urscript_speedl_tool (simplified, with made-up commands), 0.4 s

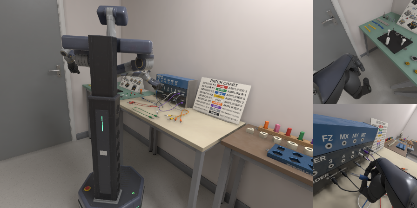R 45 362 1578, 34 90 29, 88 -19 -43, 1, tips 18 35 106, 19 58 108, 6 45 62, -10 43 55, -22 42 50. L -700 248 1546, 43 90 8, 51 -17 -84, 11, tips 17 -29 107, 17 -65 108, 7 -44 74, -10 -40 66, -21 -39 60. Base. Camera 496, 2 30 95, 100 -6 0

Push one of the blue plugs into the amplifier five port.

right: speedl(in_tool([-0.020, 0.120, -0.015, -0.38, -0.14, 0.57]), a=5)
right: rq_move(255)
right: set_thumb([0.000, 0.000, 0.000])
right: set_index([0.000, 0.000, 0.000])
right: set_middle([0.000, 0.000, 0.000])
right: set_ring([0.000, 0.000, 0.000])
right: set_little([0.000, 0.000, 0.000])
left: speedl(in_tool([0.000, 0.000, 0.000, 0.00, 0.00, 0.00]), a=5)
left: rq_move(225)
left: set_thumb([0.000, 0.000, 0.000])
left: set_index([0.000, 0.000, 0.000])
left: set_middle([0.000, 0.000, 0.000])
left: set_ring([0.000, 0.000, 0.000])
left: set_little([0.000, 0.000, 0.000])
set_base([0.000, 0.000, 0.000])
